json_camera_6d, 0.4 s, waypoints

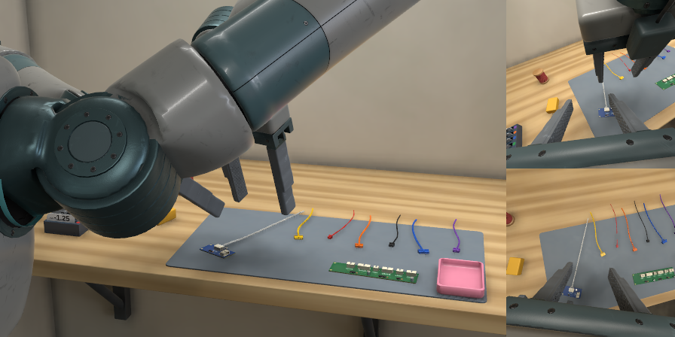R 14 43 1119, 20 81 56, 80 19 -56, 76. L -89 46 1105, 46 37 81, 80 22 -56, 76. Camera 456, 0 -95 -30
{"right": {"position": [0.014, 0.043, 1.119], "rotation": [0.562, -0.559, 0.610, 0.803, 0.193, -0.563], "gripper": 0.076}, "left": {"position": [-0.089, 0.046, 1.105], "rotation": [0.383, -0.903, 0.194, 0.800, 0.220, -0.558], "gripper": 0.076}}

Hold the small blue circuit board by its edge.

{"right": {"position": [-0.028, 0.067, 1.130], "rotation": [0.642, -0.468, 0.607, 0.747, 0.202, -0.634], "gripper": 0.076}, "left": {"position": [-0.072, 0.089, 1.086], "rotation": [0.387, -0.909, 0.155, 0.741, 0.207, -0.639], "gripper": 0.076}}
